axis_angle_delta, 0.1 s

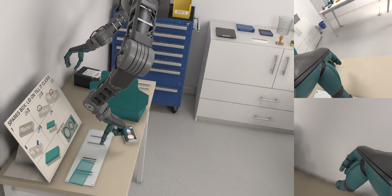R 315 -144 189, 30 23 -93, 91 -37 21, 26, tips 15 27 125, 21 67 125, 4 67 125, -13 68 121. L 147 352 70, 8 11 -99, 98 18 10, 71, tips 15 12 123, 15 -104 124, 6 -44 74, -10 -40 66. Base. Camera 333 1517 1017, -22 -83 -52, -97 21 9

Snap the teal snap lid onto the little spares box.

right position: 0.0 0.0 0.0; gripper: 2.6; thumb: 0.0 0.0 0.0; index: 0.0 0.0 0.0; middle: 0.0 0.0 0.0; ring: 0.0 0.0 0.0
left position: 3.5 2.7 0.3; rotation: -0.10 0.11 -0.99 8.8; gripper: 7.1; thumb: 0.0 0.0 0.0; index: 0.0 -0.2 0.0; middle: 0.0 0.0 0.0
base: 0.0 0.0 0.0
